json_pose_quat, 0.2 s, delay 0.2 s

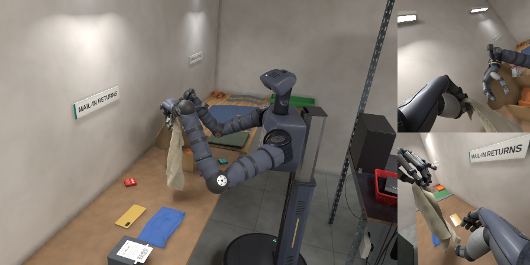R 563 -17 1138, -29 66 -69, 91 42 2, 43, tips 15 18 124, 21 76 126, 4 76 126, -13 76 122, -28 78 109. L 567 123 1258, 32 -48 -82, -45 68 -58, 0, tips 16 -37 125, 22 -49 125, 5 -46 124, -12 -47 122, -28 -88 110. Base. Camera 305 1367 1742, 10 -91 -41, -99 -12 3
{"right": {"position": [0.563, -0.017, 1.138], "rotation": [0.325, -0.492, -0.777, -0.221], "gripper": 0.043, "thumb": [0.015, 0.018, 0.124], "index": [0.021, 0.076, 0.126], "middle": [0.004, 0.076, 0.126], "ring": [-0.013, 0.076, 0.122], "little": [-0.028, 0.078, 0.109]}, "left": {"position": [0.567, 0.123, 1.258], "rotation": [0.087, -0.273, 0.913, -0.290], "gripper": 0.000, "thumb": [0.016, -0.037, 0.125], "index": [0.022, -0.049, 0.125], "middle": [0.005, -0.046, 0.124], "ring": [-0.012, -0.047, 0.122], "little": [-0.028, -0.088, 0.110]}, "base": [0.000, 0.000, 0.000]}

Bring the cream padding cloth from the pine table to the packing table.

{"right": {"position": [0.565, -0.009, 1.142], "rotation": [0.361, -0.472, -0.774, -0.219], "thumb": [0.015, 0.018, 0.125], "index": [0.021, 0.075, 0.126], "ring": [-0.013, 0.077, 0.122], "little": [-0.028, 0.079, 0.109]}, "left": {"position": [0.570, 0.120, 1.252], "rotation": [0.079, -0.250, 0.920, -0.292], "thumb": [0.019, -0.071, 0.109], "index": [0.019, -0.031, 0.116], "middle": [0.005, -0.040, 0.121], "little": [-0.028, -0.089, 0.110]}}
